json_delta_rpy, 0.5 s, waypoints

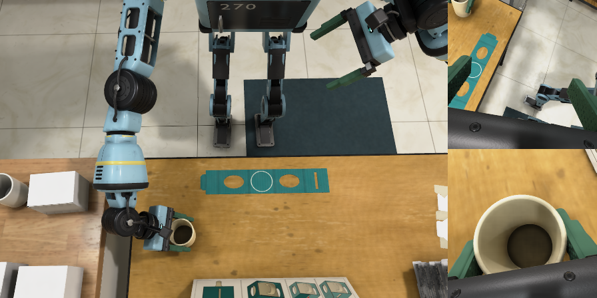R 661 -190 802, 5 68 -73, 100 -7 0, 71. L 352 125 1178, 10 -73 -68, -97 -21 8, 110. Base. Camera 795 -75 1819, -35 -1 -93, -1 100 -1

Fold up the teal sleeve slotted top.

{"right": {"position": {"x": -4.1, "y": 8.6, "z": 40.0}, "rotation": {"roll": 0.0, "pitch": 0.0, "yaw": -7.6}, "grip": 0.46}, "left": {"position": {"x": 25.2, "y": 22.1, "z": -54.7}, "rotation": {"roll": 7.2, "pitch": -4.7, "yaw": 2.4}, "grip": 0.85}}
